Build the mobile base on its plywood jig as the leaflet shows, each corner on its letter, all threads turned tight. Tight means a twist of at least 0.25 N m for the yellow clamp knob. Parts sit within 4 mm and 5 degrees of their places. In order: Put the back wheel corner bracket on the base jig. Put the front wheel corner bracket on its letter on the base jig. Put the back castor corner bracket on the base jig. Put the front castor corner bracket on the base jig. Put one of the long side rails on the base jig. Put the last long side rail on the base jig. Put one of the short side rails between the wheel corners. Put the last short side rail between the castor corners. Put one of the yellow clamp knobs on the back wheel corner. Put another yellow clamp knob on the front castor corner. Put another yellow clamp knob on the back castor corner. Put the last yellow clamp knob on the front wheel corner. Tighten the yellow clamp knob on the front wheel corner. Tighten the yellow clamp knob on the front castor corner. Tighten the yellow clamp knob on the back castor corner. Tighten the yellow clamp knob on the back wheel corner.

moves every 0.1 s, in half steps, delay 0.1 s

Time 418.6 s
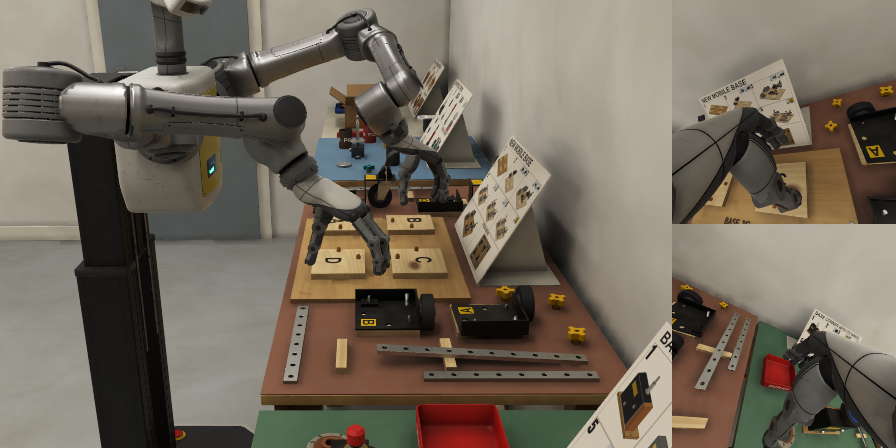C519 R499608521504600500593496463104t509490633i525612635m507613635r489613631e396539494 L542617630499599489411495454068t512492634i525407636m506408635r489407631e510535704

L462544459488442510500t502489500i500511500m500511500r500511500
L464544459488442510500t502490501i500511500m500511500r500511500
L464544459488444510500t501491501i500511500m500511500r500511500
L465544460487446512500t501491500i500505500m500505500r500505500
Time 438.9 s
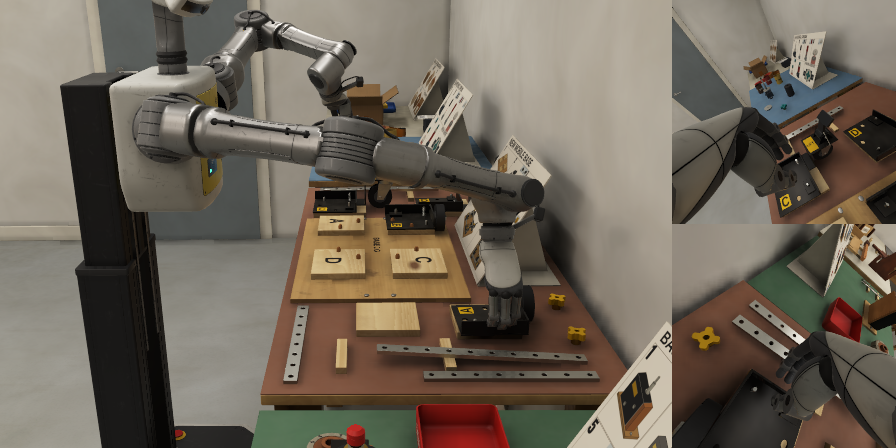C519 R574657565500594533500533406025t515531634i525571635m507571635r489572631e500569539 L503608760519598502494503400024t515470634i525429635m506429635r489428631e433536791

R496528499
R498514499500500500500
hold
hold
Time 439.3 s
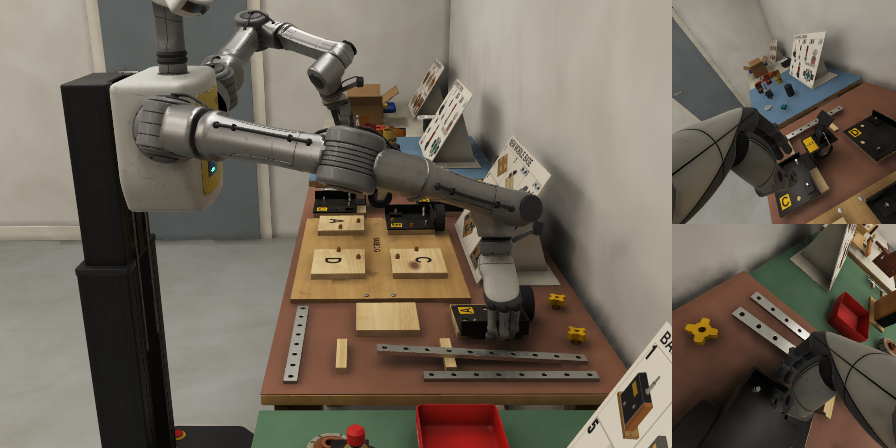C519 R574662565500595533500533405025t515531634i525571635m507571635r489572631e501572540 L503608760519598502494503400024t515470634i525429635m506429635r489428631e433536791

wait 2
Rt500502500i500497500m500497500r500496500
Rt501504500i500495500m500495500r500495500
Ri500495500r500495500
Rt500503500i500495500m500495500r500495500
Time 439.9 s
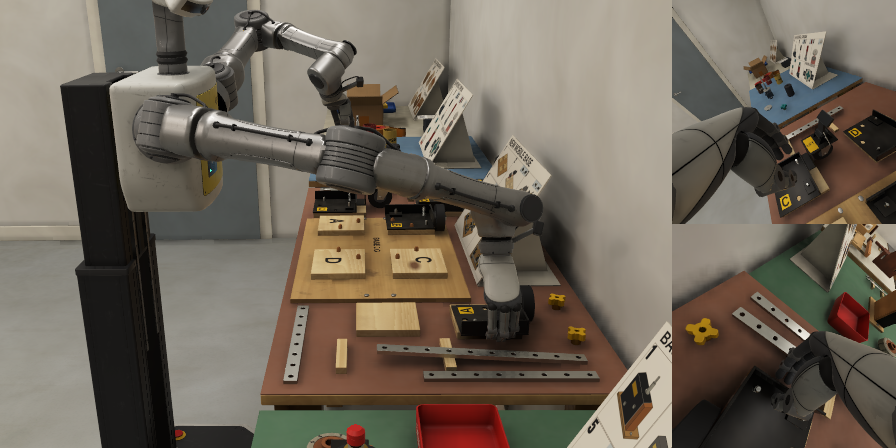C519 R574662565500595533500533405020t516532634i525569635m507569635r489569631e501572540 L503608760519598502494503400024t515470634i525429635m506429635r489428631e433536791

Rt500503500i500495500m500495500r500495500
Ri500495500m500495500r500495500
Rt500503501i500494500m500495500r500495500
Rt500503501i500494500m500495500r500495500
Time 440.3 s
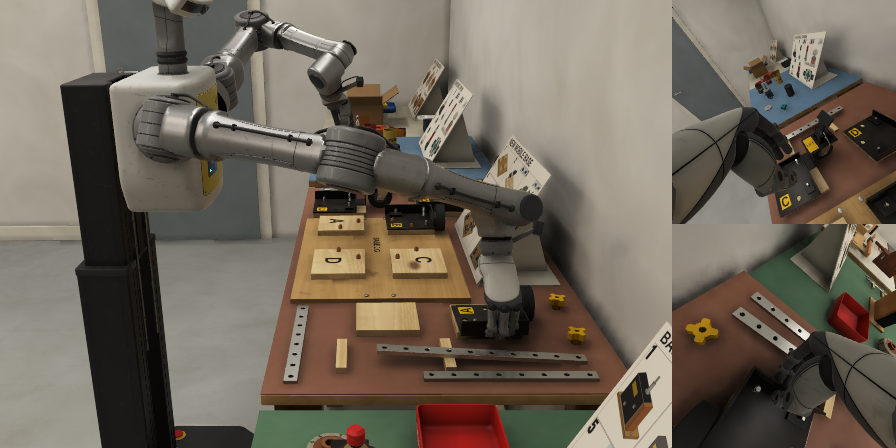C519 R574662565500595533500533405010t516536634i525563636m507563635r489563631e501572540 L503608760519598502494503400024t515470634i525429635m506429635r489428631e433536791

Rt501504500i500494500m500495500r500495500
Rt501506500i500499500m500497500r500495500
R498496501t501506500i500500499m500500499
R498492501t501507498i499494498m500498499
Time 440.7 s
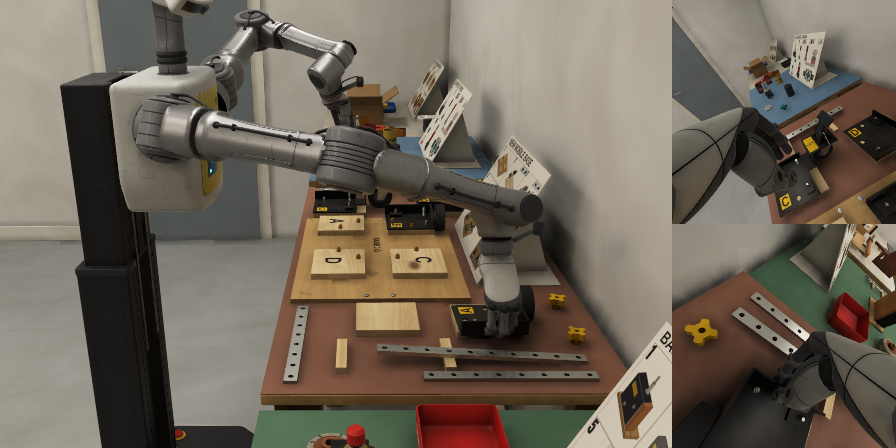C519 R574662565500595533500533405003t517539635i525558636m507559636r489557632e501571540 L503608760519598502494503400024t515470634i525429635m506429635r489428631e433536791

R498484501t502516493i498487495m500494497r500496498
R498474499t503525489i496482493m499491496r500494497
R498462499t503526488i496482492r500494497
R498456499t503527488i496483493m499492496
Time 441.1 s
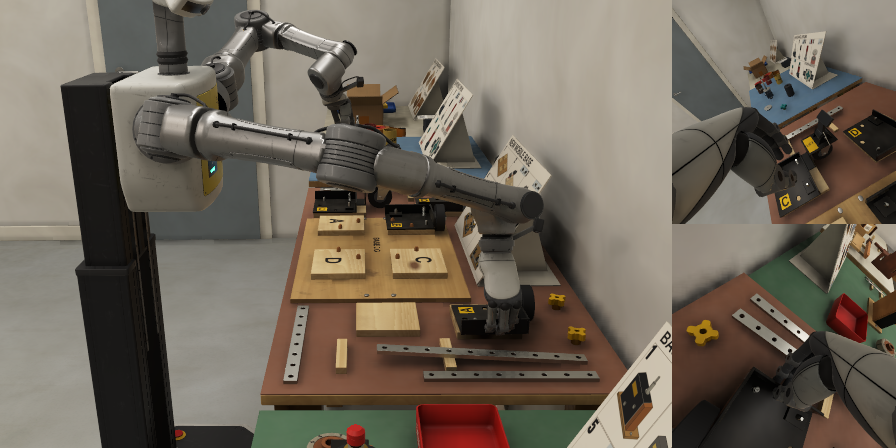C519 R574660565500595532500532405001t517541634i526557636m507558635r489556632e501570540 L503608760519598502494503400024t515470634i525429635m506429635r489428631e433536791

R498460499t503528488i496484493r500496498
R496468501t503529488r500497499
R498472499t504530488i494486494m500492497
Rt504530488r500498499
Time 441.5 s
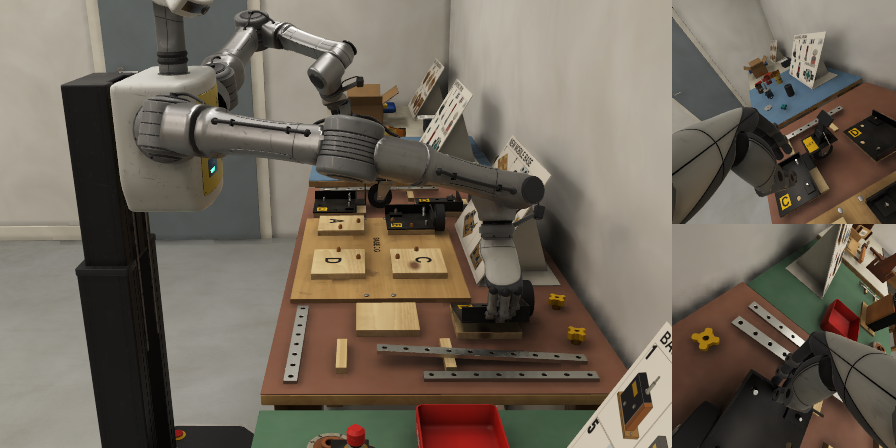C519 R574653565500595531500531405003t516538635i526556636m506558635r489555631e500566539 L503608760519598502494503400024t515470634i525429635m506429635r489428631e433536791

Rt504530487r500497499
R497494497504500501500t503529488i498483493
R498492499506500500500t503530487i498482492m499490495r500499500
R496492499t503530488
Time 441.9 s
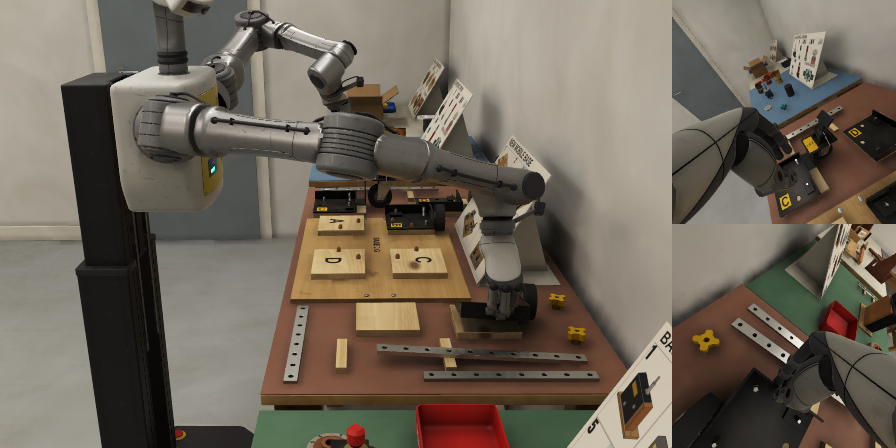C519 R574652565500595531500531405004t517539635i524558636m507559636r488554631e500565539 L503608760519598502494503400024t515470634i525429635m506429635r489428631e433536791

Rt503530487
R497492497504500499500t503530488
Rt503530487
R498486499t503530487
